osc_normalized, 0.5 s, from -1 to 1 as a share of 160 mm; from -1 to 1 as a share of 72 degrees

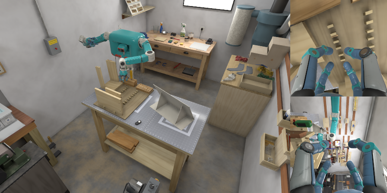R 351 -192 1409, 0 100 0, 71 0 71, 56, tips 0 -34 123, 35 0 123, 0 35 123, -35 0 123. L 479 277 1129, 0 0 -100, -42 91 0, 36, tips 0 25 123, 24 0 123, 0 -24 123, -24 0 123. Base. Camera 1657 1228 2123, -67 -39 -63, -50 86 0

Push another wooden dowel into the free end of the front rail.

[0.000, 0.000, 0.000, 0.000, 0.000, 0.000, 0.12, 0.000, 0.000, 0.000, 0.000, 0.000, 0.000, 0.000, 0.000, 0.000, 0.000, 0.000, 0.000, -0.022, 0.041, -0.205, -0.001, 0.001, -0.114, 0.17, 0.000, 0.019, 0.000, 0.014, 0.000, 0.000, 0.000, -0.020, 0.000, -0.020, 0.000, 0.000, 0.000, 0.000, 0.000]
